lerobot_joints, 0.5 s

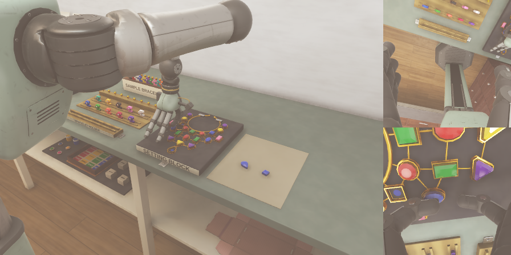R joints 92 34 -112 99 -70 4 -12, 495 -181 33, -9 3 -100, -97 24 9, 20, tips 0 -18 124, 23 95 135, 0 20 131, -23 102 129. L joints 152 5 -139 73 -84 68 -138, 541 143 495, 0 0 -100, 0 -100 0, 126, tips 0 76 145, 23 -74 147, 0 -74 147, -23 -74 147. Torso joints 732. Base. Camera -313 -558 589, 80 29 -53, 33 -94 -1
{"right_j1.pos": 92.3, "right_j2.pos": 34.4, "right_j3.pos": -112.2, "right_j4.pos": 98.8, "right_j5.pos": -70.0, "right_j6.pos": 3.9, "right_j7.pos": -12.3, "right_grip.pos": 16, "right_thumb_x.pos": 0.0, "right_thumb_y.pos": -18.0, "right_thumb_z.pos": 124.0, "right_index_x.pos": 23.0, "right_index_y.pos": 95.5, "right_index_z.pos": 135.3, "right_middle_x.pos": 0.0, "right_middle_y.pos": 19.9, "right_middle_z.pos": 131.0, "right_ring_x.pos": -23.0, "right_ring_y.pos": 102.3, "right_ring_z.pos": 129.5, "left_j1.pos": 151.7, "left_j2.pos": 5.2, "left_j3.pos": -139.3, "left_j4.pos": 73.0, "left_j5.pos": -84.1, "left_j6.pos": 68.1, "left_j7.pos": -138.0, "left_grip.pos": 100, "left_thumb_x.pos": 0.0, "left_thumb_y.pos": 75.7, "left_thumb_z.pos": 144.9, "left_index_x.pos": 23.0, "left_index_y.pos": -74.1, "left_index_z.pos": 146.5, "left_middle_x.pos": 0.0, "left_middle_y.pos": -74.1, "left_middle_z.pos": 146.5, "left_ring_x.pos": -23.0, "left_ring_y.pos": -74.1, "left_ring_z.pos": 146.5, "t1.pos": 731.8, "forward.pos": 0.0, "left.pos": 0.0, "turn_left.pos": 0.0}

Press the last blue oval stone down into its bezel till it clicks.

{"right_j1.pos": 91.7, "right_j2.pos": 34.2, "right_j3.pos": -112.4, "right_j4.pos": 98.0, "right_j5.pos": -69.9, "right_j6.pos": 4.3, "right_j7.pos": -12.9, "right_grip.pos": 23, "right_thumb_x.pos": 0.0, "right_thumb_y.pos": -27.1, "right_thumb_z.pos": 133.3, "right_index_x.pos": 23.0, "right_index_y.pos": 99.5, "right_index_z.pos": 131.6, "right_middle_x.pos": 0.0, "right_middle_y.pos": 20.0, "right_middle_z.pos": 130.9, "right_ring_x.pos": -23.0, "right_ring_y.pos": 101.7, "right_ring_z.pos": 130.3, "left_j1.pos": 151.8, "left_j2.pos": 4.2, "left_j3.pos": -140.5, "left_j4.pos": 71.8, "left_j5.pos": -84.6, "left_j6.pos": 69.4, "left_j7.pos": -139.5, "left_grip.pos": 100, "left_thumb_x.pos": 0.0, "left_thumb_y.pos": 75.7, "left_thumb_z.pos": 144.9, "left_index_x.pos": 23.0, "left_index_y.pos": -74.1, "left_index_z.pos": 146.5, "left_middle_x.pos": 0.0, "left_middle_y.pos": -74.1, "left_middle_z.pos": 146.5, "left_ring_x.pos": -23.0, "left_ring_y.pos": -74.1, "left_ring_z.pos": 146.5, "t1.pos": 727.7, "forward.pos": 0.0, "left.pos": 0.0, "turn_left.pos": 0.0}
